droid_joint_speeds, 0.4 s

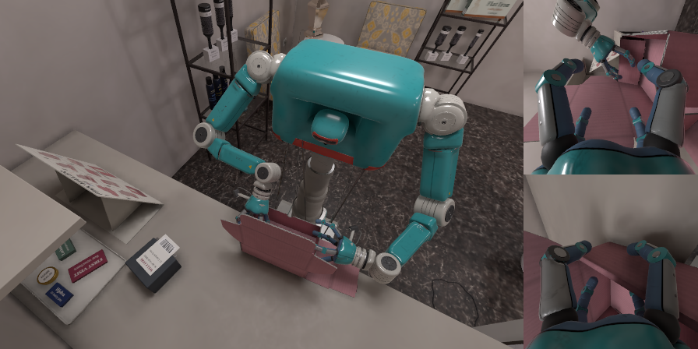R joints 35 33 -65 118 5 -88 -59, 429 -129 915, 66 1 -75, -55 69 -47, 72, tips 0 -43 123, 38 0 123, 0 43 123, -38 0 123. L joints 14 26 -24 91 114 -65 -40, 389 79 974, -1 -100 -6, -71 5 -70, 96, tips 0 54 123, 54 0 123, 0 -55 123, -54 0 123. Torso joints 555. Base. Camera 745 63 1696, -56 -27 -79, -44 90 1

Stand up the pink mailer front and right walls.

[0.00, 0.02, 0.01, -0.03, 0.09, 0.06, -0.05, 0.68, 0.000, 0.038, 0.000, -0.037, 0.000, 0.000, 0.000, -0.030, 0.001, 0.033, 0.000, 0.000, 0.00, 0.00, 0.00, 0.00, 0.00, 0.00, 0.00, 0.24, 0.000, 0.000, 0.000, 0.000, 0.000, 0.000, 0.000, 0.000, 0.000, -0.002, 0.000, -0.002, 0.000, 0.000, 0.000, 0.000]
